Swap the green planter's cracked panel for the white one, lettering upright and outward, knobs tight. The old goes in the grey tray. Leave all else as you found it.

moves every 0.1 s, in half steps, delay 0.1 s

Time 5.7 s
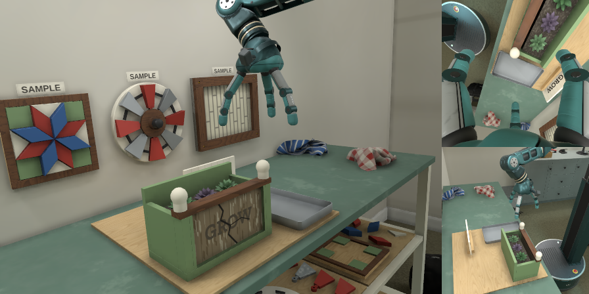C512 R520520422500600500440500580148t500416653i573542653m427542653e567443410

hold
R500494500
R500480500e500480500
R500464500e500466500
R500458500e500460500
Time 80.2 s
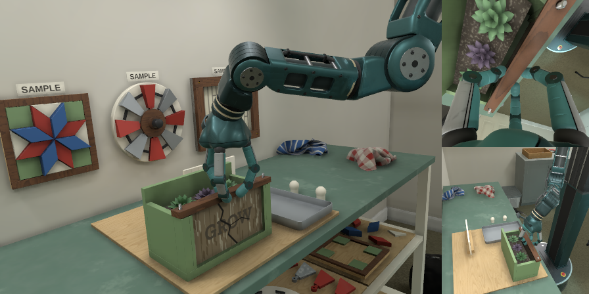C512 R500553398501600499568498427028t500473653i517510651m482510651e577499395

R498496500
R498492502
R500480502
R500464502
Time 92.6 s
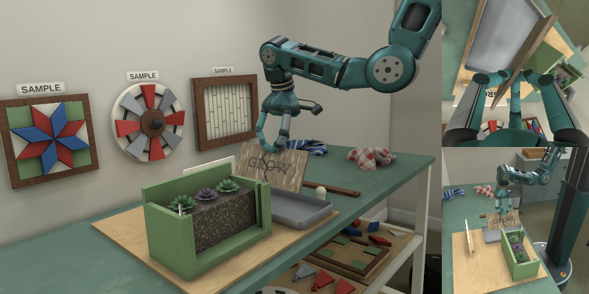C512 R530550454473593476433464435004t500485653i507504649m493504649e587500419

R500528500498504498500
hold
hold
R500500500
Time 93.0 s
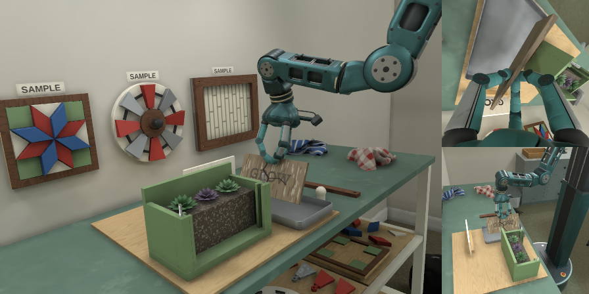C512 R530553454474593475432464436004t500485653i507504649m493504649e586500419

hold
hold
hold
R504522502488500514500
R508544506476500526500
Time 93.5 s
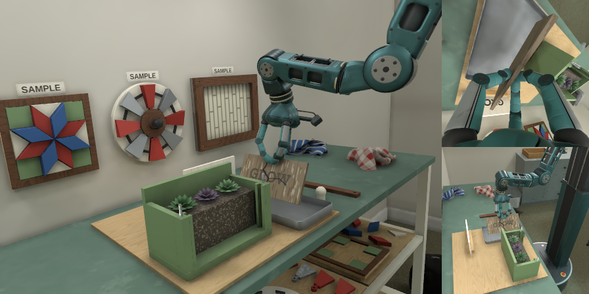C512 R530553454474593475432464436004t500485653i507504649m493504649e586500419

R510554506472500532500
R508554506472500532500
R508550508472502530500
R508542508476502528500
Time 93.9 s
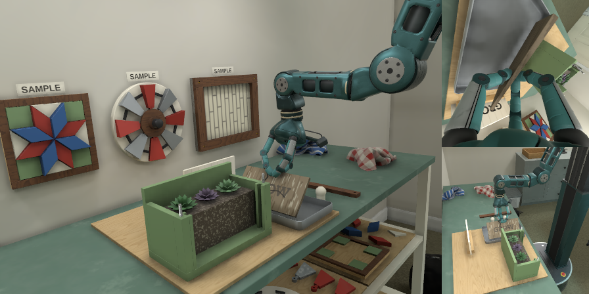C512 R531564455455579458442439446004t500485653i507504649m493504649e592501422

R504524506486500516500
R502506502
hold
hold
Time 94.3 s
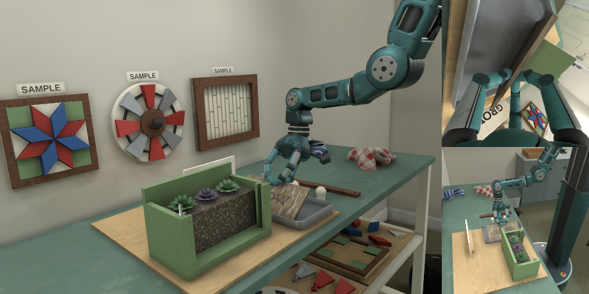C512 R532569456446567449451426455004t500485653i507504649m493504649e592500426

R500500500496500506500t500513494i492495495m507496496
R500500500492500510500t500504499i497498499m502499499
R498504502498500502500t500499500i501500500m499500500
R498508500506500492500t500499500i501501500m499501500
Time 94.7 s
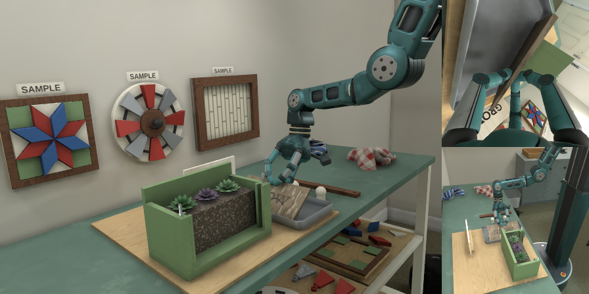C512 R532569456443563447454423457005t500484654i507504650m493504649e593500427

R496508496512500488500t500499499i502501500m498501500
R496510494512500486500t500499499i502501500m498501500
R496512494512500486500t500495499i506504501m494504501
R496512496512500488500t500489498i512507501m487507502
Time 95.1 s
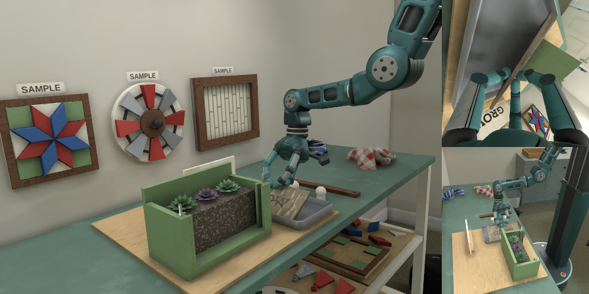C512 R531572455450572452447431451010t500481654i509505650m491505649e591500425

R496512496512500488500t500484498i516509502m483510503
R496512496512500486500t500486498i513508502m487507503
R496512498514500486500t500490499
R498512498514500486500t500496499i504502501m497502501
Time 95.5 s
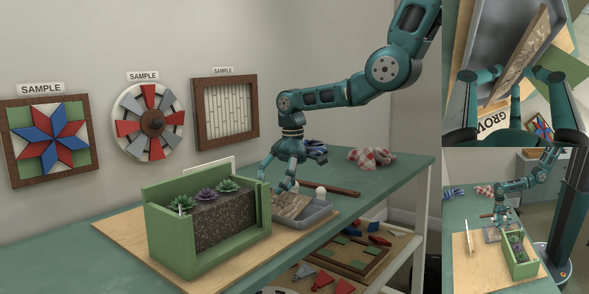C512 R530574455456580459442440445042t500466652i523513652m476514652e590500423

R500514498512500486500
R502512500512500486500t500502500
R504508506510500490500t500504501
R508504510508500492500t500505501
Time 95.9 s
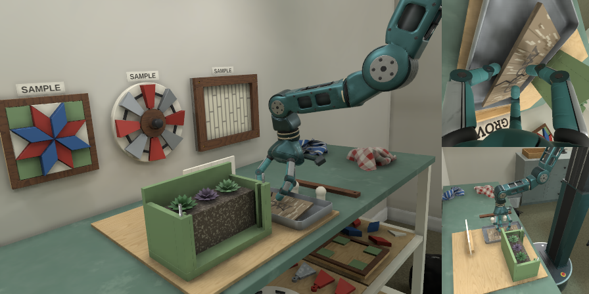C512 R531578455465588467436452440049t500462651i526515653m474515653e587500422

R510502510506500494500t500505501
R510502508506500494500t500505500
R506502506
Rt500501500
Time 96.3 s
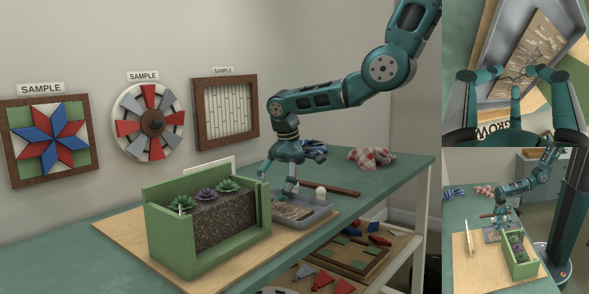C512 R533578457470591472434459438046t500468652i526515653m474515653e587500421

hold
hold
R500470500500496498500i499499500m501499500
R494438504502486496500t500504499i494497498m506497498
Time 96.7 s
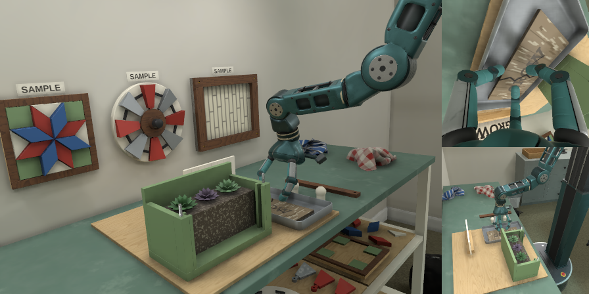C512 R533578457471591472434459437045t500469652i526515653m474515653e587500421

R472418518508462494500t500502500i498499500m502499500
R446410533514438490500t500502500i497498499m503498499
R427410545516430490500t500506498i492495497m508495497
R421416551516432492500t500501500i499499500m501499500
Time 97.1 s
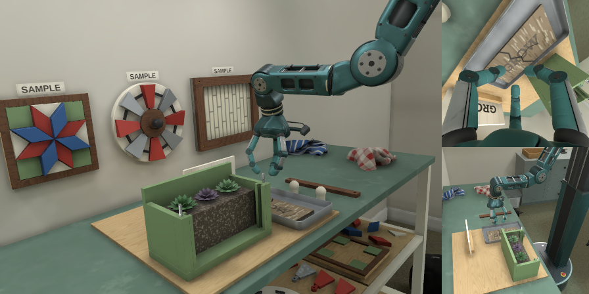C512 R525560462485595472457468416038t500471652i523513652m477513652e581497424

R419420553516434496500t500505499i494497498m506497498
R419422555518434498500t500498501i505503502m495503502
R417426555518432500500t500498501
R417430555520430502500
